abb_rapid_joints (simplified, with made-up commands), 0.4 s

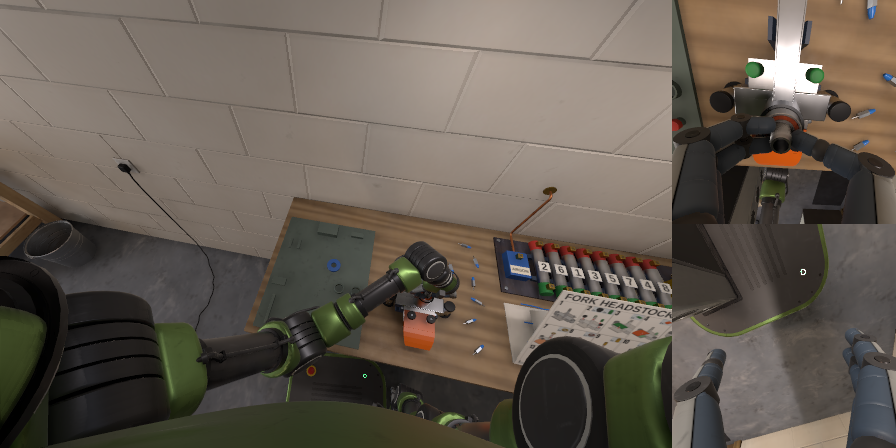R joints 21 -15 32 -3 -51 -1, 31 -206 538, 9 -3 -100, 95 -29 9, 126, tips 0 -75 146, 12 74 147, -12 74 147. L joints -55 18 84 27 -72 136, 357 -256 948, 1 -1 -100, -12 -99 1, 13, tips 0 14 126, 12 -16 128, -12 -15 129. Torso joints 735. Base. Camera 97 6 1727, 54 4 -84, 8 -100 0
T_ROB_R: MoveAbsJ [20.9,-15.2,31.8,-2.8,-51.4,-1.3], v10, fine, tool0;
T_ROB_R: g_MoveTo 126.1;
T_ROB_R: Set_thumb [0.0,-74.9,145.6];
T_ROB_R: Set_index [11.5,73.7,146.7];
T_ROB_R: Set_middle [-11.5,73.7,146.7];
T_ROB_L: MoveAbsJ [-54.9,18.3,84.3,26.9,-72.1,136.3], v10, fine, tool0;
T_ROB_L: g_MoveTo 13.0;
T_ROB_L: Set_thumb [0.0,14.2,125.6];
T_ROB_L: Set_index [11.5,-16.3,127.8];
T_ROB_L: Set_middle [-11.5,-15.4,129.2];
Set_torso [734.8];
Set_base [0.0,0.0,0.0];

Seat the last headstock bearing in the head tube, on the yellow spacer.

T_ROB_R: MoveAbsJ [21.9,-15.5,32.6,-3.5,-52.1,-1.7], v10, fine, tool0;
T_ROB_R: Set_thumb [0.0,-74.8,145.6];
T_ROB_L: MoveAbsJ [-54.3,18.0,80.2,27.8,-69.4,134.4], v50, fine, tool0;
T_ROB_L: g_MoveTo 11.8;
T_ROB_L: Set_thumb [0.0,13.0,126.4];
T_ROB_L: Set_index [11.5,-12.9,128.4];
T_ROB_L: Set_middle [-11.5,-15.3,129.6];
Set_torso [733.2];
Set_base [0.0,-0.2,0.0];
